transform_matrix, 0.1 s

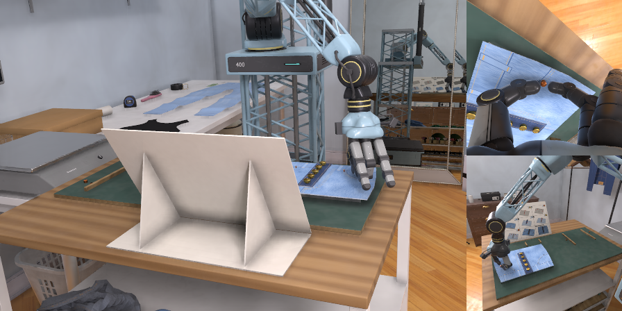R 643 496 41, 11 7 -99, 85 51 13, 13, tips 0 -19 158, 30 120 161, 0 17 160, -30 119 162. Base. Camera 1952 777 520, -86 -43 -29, -43 90 -7
matrix: -0.514 0.851 0.109 0.643 0.858 0.509 0.070 0.496 0.004 0.130 -0.992 0.041; gripper: 0.013; thumb: 0.000 -0.019 0.158; index: 0.030 0.120 0.161; middle: 0.000 0.017 0.160; ring: -0.030 0.119 0.162
base: 0.000 0.000 0.000

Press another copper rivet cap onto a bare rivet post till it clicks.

matrix: -0.514 0.851 0.109 0.643 0.858 0.509 0.070 0.496 0.004 0.130 -0.992 0.048; thumb: 0.000 -0.020 0.158; index: 0.030 0.125 0.157; ring: -0.030 0.124 0.158
